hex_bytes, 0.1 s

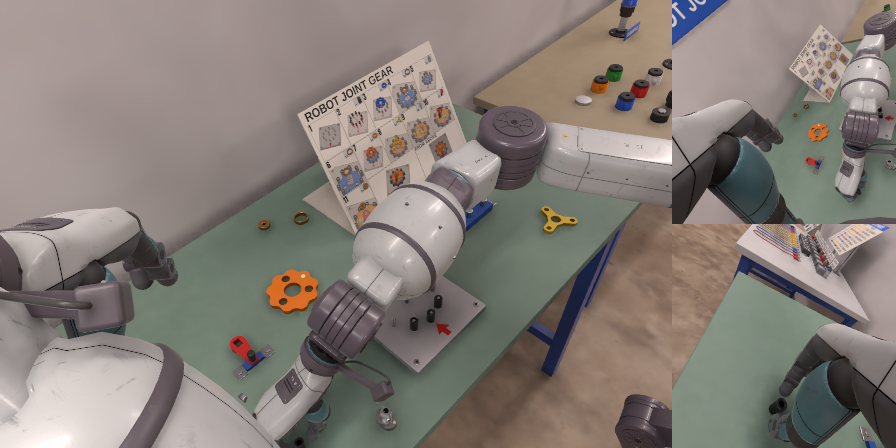R -134 789 323, 0 100 1, -90 0 -45, 13, tips 22 34 153, 23 81 155, 9 54 93. L -196 341 229, 0 100 0, 8 0 -100, 119, tips 21 14 152, 30 -130 154, 6 -130 154. Base. Camera 820, -7 70 71, 100 9 0

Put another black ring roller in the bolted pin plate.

7FF802807800800800ED3801812800800800800800800800800800800800800800000800800800800800800800800800800800800
